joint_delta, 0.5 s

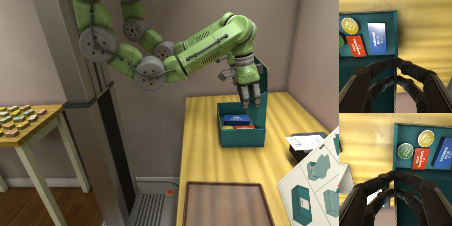R joints -11 -3 42 76 130 132 49, 535 -116 185, 18 0 -98, -6 100 -1, 0, tips 19 -5 145, 18 4 144, -18 6 146, -18 -7 147. L joints -10 -1 37 80 128 134 45, 538 127 185, 18 0 -98, 8 100 2, 0, tips 18 4 146, 18 -6 145, -18 -6 145, -18 6 146. Torso joints 808. Base. Camera 366 -829 521, -15 88 -44, 99 12 -10

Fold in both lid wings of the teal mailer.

R455389422681566327751501t500517491i500477486m500472483r500530481 L459392423676575325752500t500482489i500526484m500525485r500470482 B500500500
